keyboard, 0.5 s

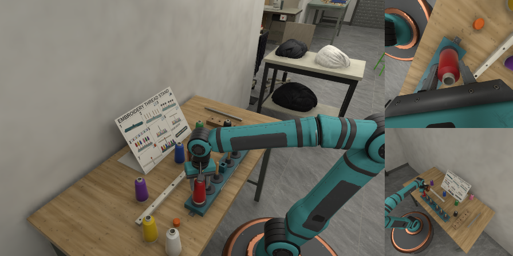R 34 766 703, 0 100 1, -98 0 -22, 47. Base. Camera 883, 0 57 82, 100 -1 0

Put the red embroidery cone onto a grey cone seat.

> f2 z12
